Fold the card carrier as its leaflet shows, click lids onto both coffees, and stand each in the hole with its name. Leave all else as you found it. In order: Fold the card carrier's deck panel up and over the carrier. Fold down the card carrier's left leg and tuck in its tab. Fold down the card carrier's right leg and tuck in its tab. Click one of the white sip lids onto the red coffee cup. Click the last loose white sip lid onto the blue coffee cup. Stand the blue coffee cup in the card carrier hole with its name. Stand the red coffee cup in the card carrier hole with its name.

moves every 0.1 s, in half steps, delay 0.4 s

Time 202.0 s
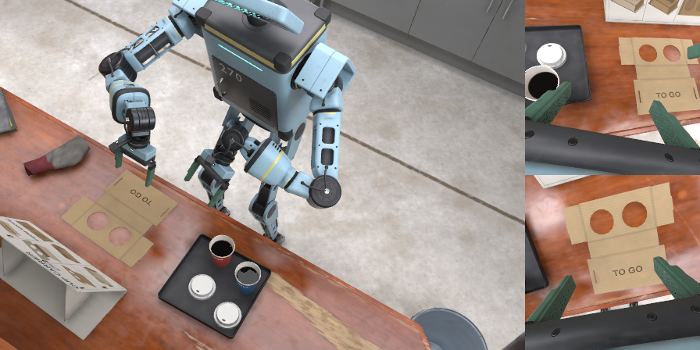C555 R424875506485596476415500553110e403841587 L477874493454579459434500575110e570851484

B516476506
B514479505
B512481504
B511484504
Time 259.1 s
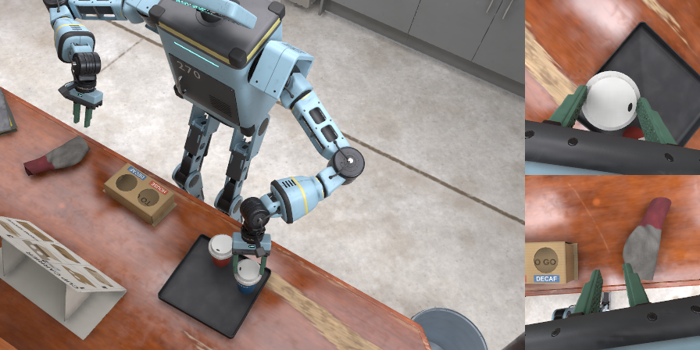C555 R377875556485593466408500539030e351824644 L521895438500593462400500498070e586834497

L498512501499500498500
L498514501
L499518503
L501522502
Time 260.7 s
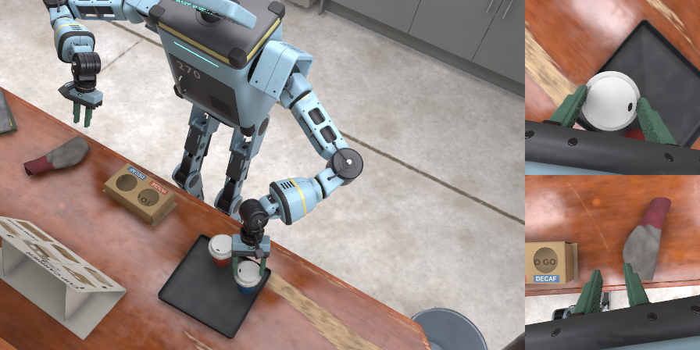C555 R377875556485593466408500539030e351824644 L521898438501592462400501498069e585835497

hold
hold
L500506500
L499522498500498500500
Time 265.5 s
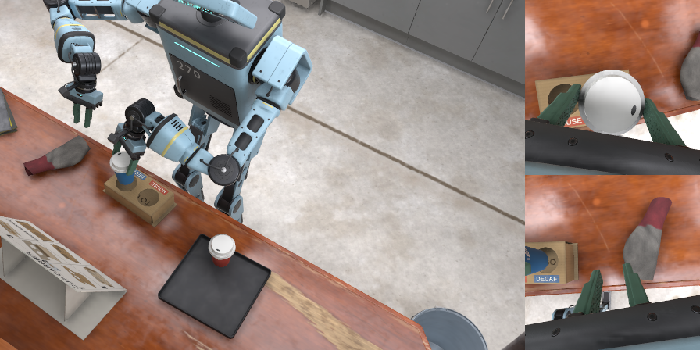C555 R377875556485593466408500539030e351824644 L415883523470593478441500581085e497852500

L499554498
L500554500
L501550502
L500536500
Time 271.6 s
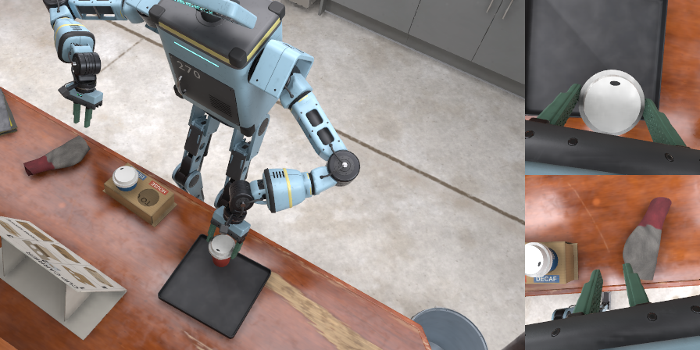C555 R377875556485593466408500539030e351824644 L499902461478593470419500558086e584836496

L454458534500516500500
L435476546500522500500
L425490557500526500500
L418494563500528500500
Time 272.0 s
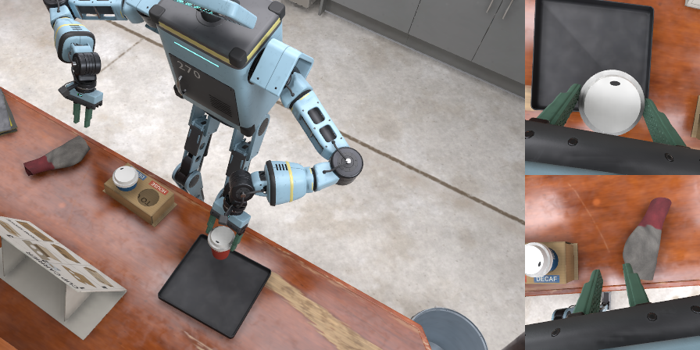C555 R377875556485593466408500539030e351824644 L498889462478593470420500560086e585832495

L417496563500528500500
L417496563500528500500
L417494563501528502500
L417496565501528502500
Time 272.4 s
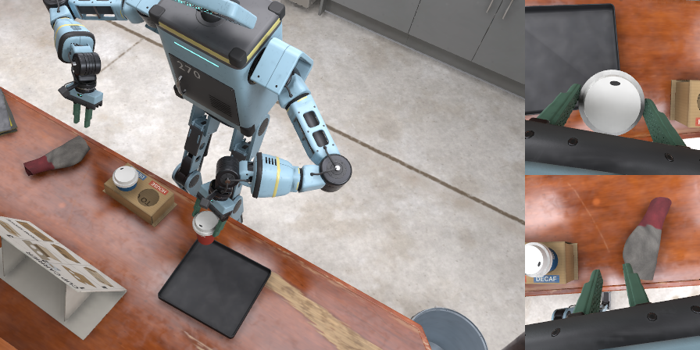C555 R377875556485593466408500539030e351824644 L484884473473593474431500573086e576836491

L418496563500528500500
L419496564500528500500
L417494565498528501500
L419494564500528500500
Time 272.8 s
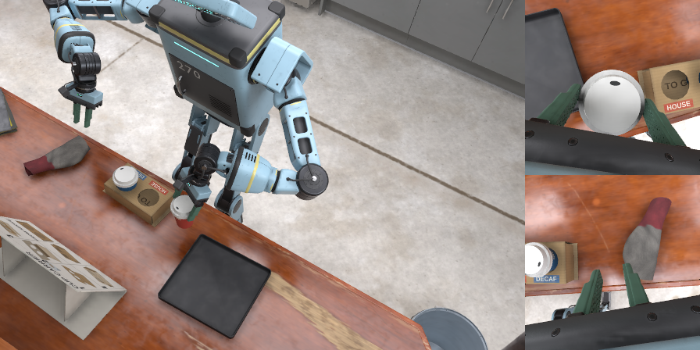C555 R377875556485593466408500539030e351824644 L466883486468593481448500586086e560843487

L417494565501530502500
L426496559501528502500
L455496537500516500500
L484498514
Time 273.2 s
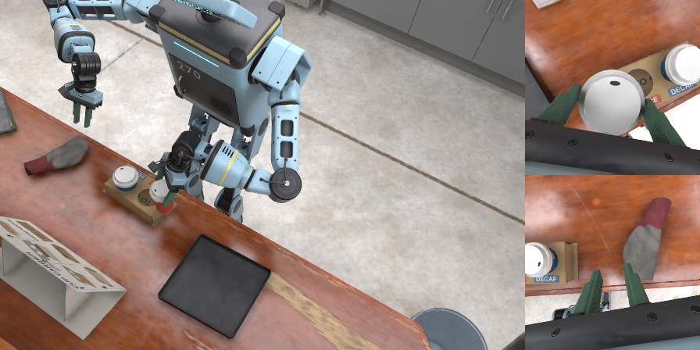C555 R377875556485593466408500539030e351824644 L448883500465593487467501595086e541847485

hold
hold
hold
L500498500
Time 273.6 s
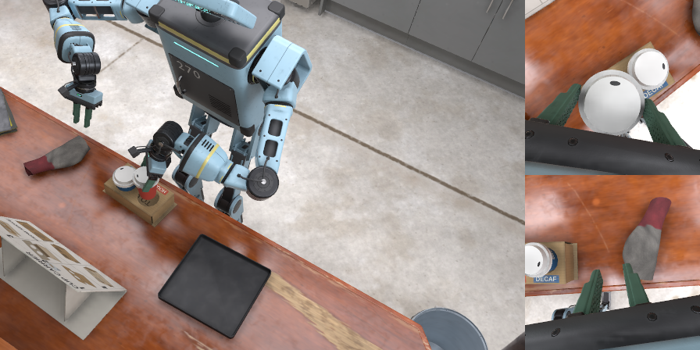C555 R377875556485593466408500539030e351824644 L435882509464593493483500598086e525848487

L500512500
L502534499
L503552501
L503556501
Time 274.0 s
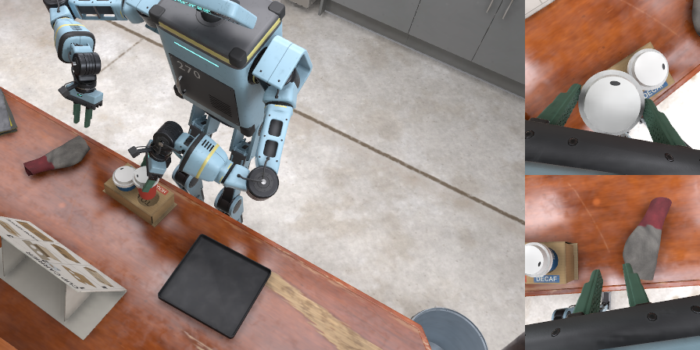C555 R377875556485593466408500539030e351824644 L435882509463593493482500598086e525848487

L502556499
L500552500
L500544500
L500530500
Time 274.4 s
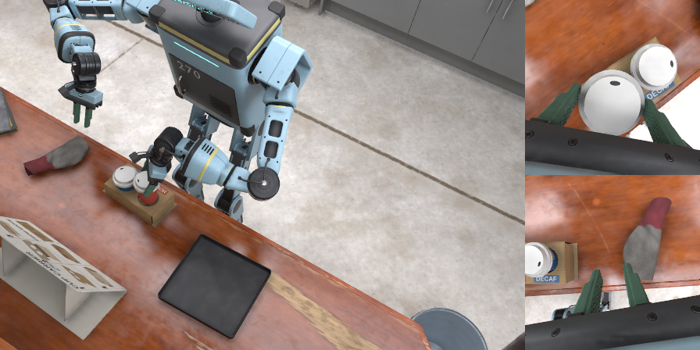C555 R377875556485593466408500539030e351824644 L435891510464593493482500598086e526851488

L500516500
hold
hold
L501500502
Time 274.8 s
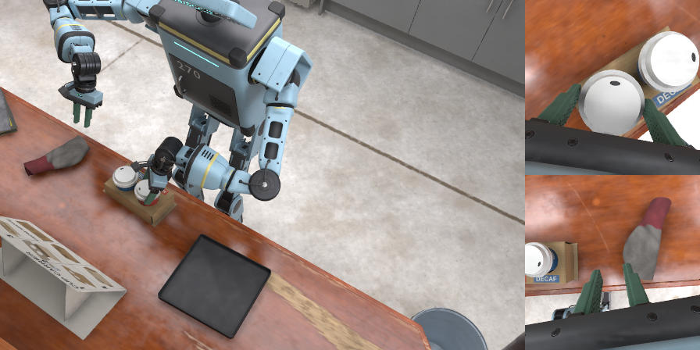C555 R377875556485593466408500539030e351824644 L435901509463593493482500598086e528855490

L501504502
L500508500
L500498500
hold
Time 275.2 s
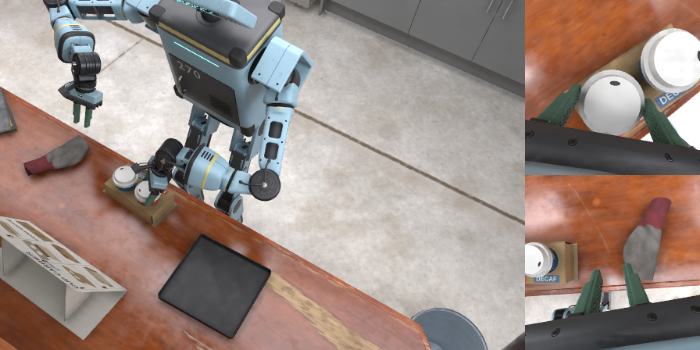C555 R377875556485593466408500539030e351824644 L435902509463593493482500598086e528856491

hold
hold
hold
hold
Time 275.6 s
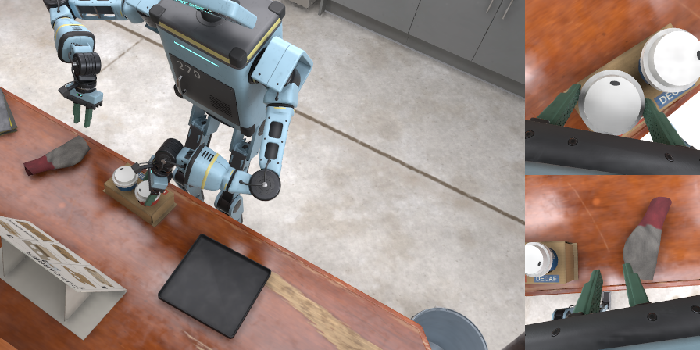C555 R377875556486593466408500539030e351824644 L435902509463593494482500598086e529856491

L500500500500500500514
L500500500500502500510
hold
hold
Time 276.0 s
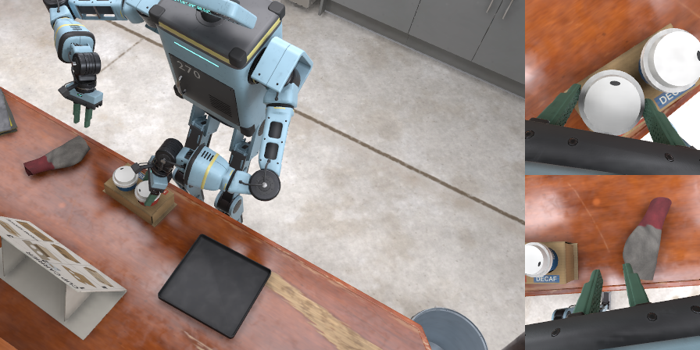C555 R377875556485593466408500539030e351824644 L435902509463593493482500598086e528856491

L500494500
L500472500
L504448498500498500496
L516434493500494500500
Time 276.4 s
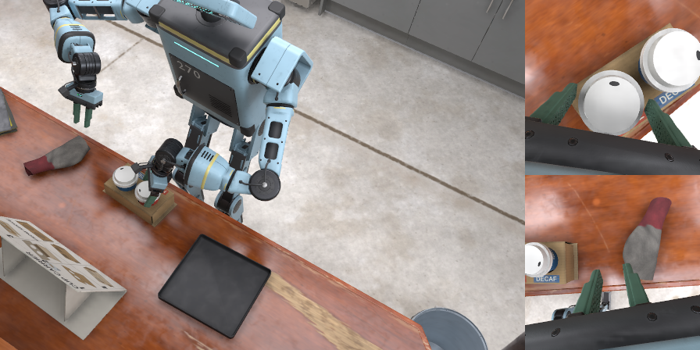C555 R377875556485593466408500539030e351824644 L435902509463593494483500599096e528855491

L534434483500488500488
L562450466500478500500
L583468456500472500487
L593476452500470500500
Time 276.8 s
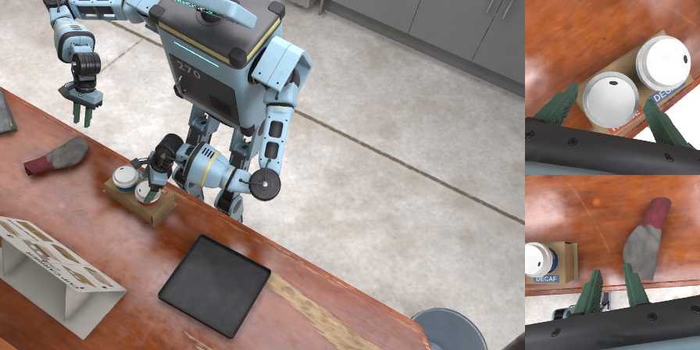C555 R377875556485593466408500539030e351824644 L436895509463593493482500598092e528853489

L594476450500468500488
L592478450500468500500
L593478452502468499487
L593478452502470499500
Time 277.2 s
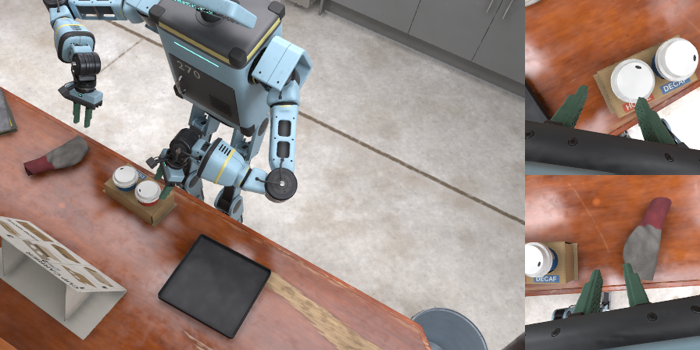C555 R377875556486593466408500539030e351824644 L450885502465593487466500594067e539848486

L593476452500468500488
L593476452500468500500
L582480457500474500500
L546490475500486500500
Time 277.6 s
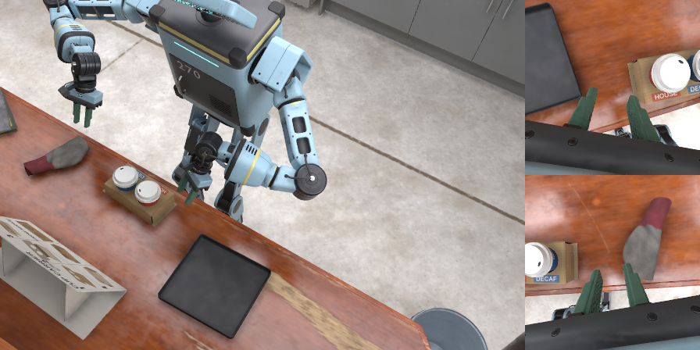C555 R377875556486593466408500539030e351824644 L471879492469593479444500583042e559842486

hold
L498500501499498498500
hold
hold
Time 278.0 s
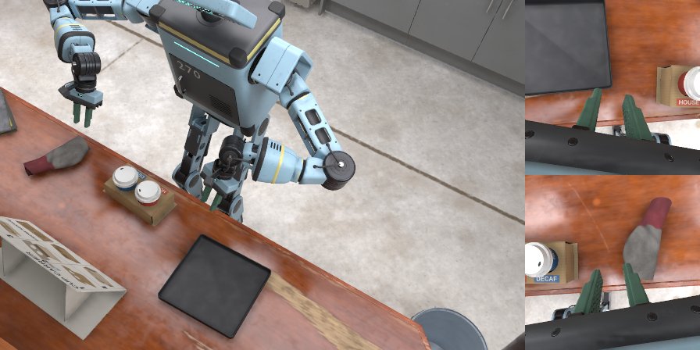C555 R377875556486593466408500539030e351824644 L489875482473593473428500570030e578832491

hold
hold
hold
hold
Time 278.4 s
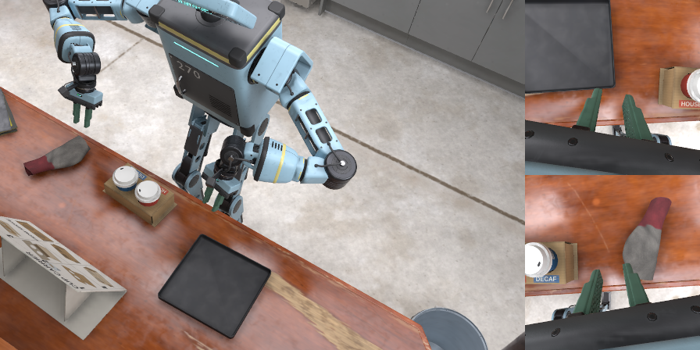C555 R377875556486593466408500539030e351824644 L489875482474593472427500569030e579831491

hold
hold
hold
hold
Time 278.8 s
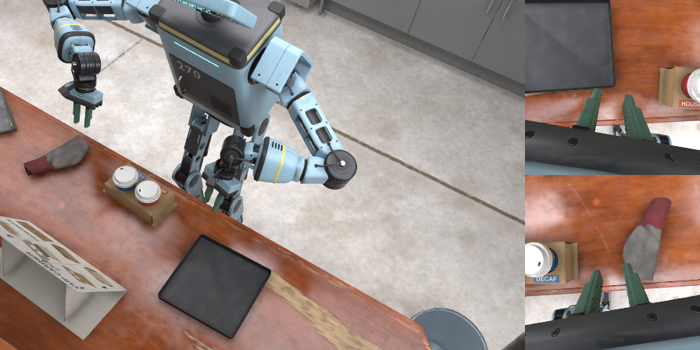C555 R377875556485593466408500539030e351824644 L489875482474593472427500569030e579831491

hold
hold
hold
hold
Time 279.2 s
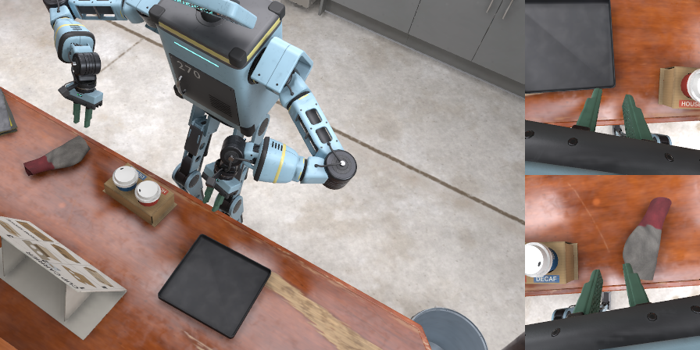C555 R377875556485593466408500539030e351824644 L489875482474593472427500569030e579831491

done
